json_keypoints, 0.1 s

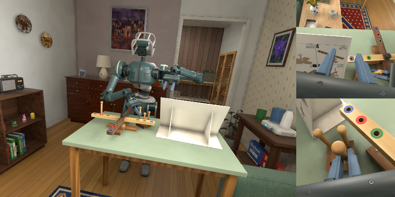R 449 92 872, 33 64 -70, 89 -46 0, 11. L 466 274 1092, 74 -19 -64, -25 -97 0, 42. Base. Camera 1491 283 1264, -96 -13 -24, -16 98 9
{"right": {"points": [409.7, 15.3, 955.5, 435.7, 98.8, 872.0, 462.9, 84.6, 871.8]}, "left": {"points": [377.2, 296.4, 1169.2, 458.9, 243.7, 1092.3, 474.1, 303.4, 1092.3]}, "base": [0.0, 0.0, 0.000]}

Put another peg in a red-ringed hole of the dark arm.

{"right": {"points": [422.9, 2.0, 994.3, 455.9, 82.4, 911.0, 473.3, 72.5, 910.8]}, "base": [-0.1, 0.2, 0.000]}
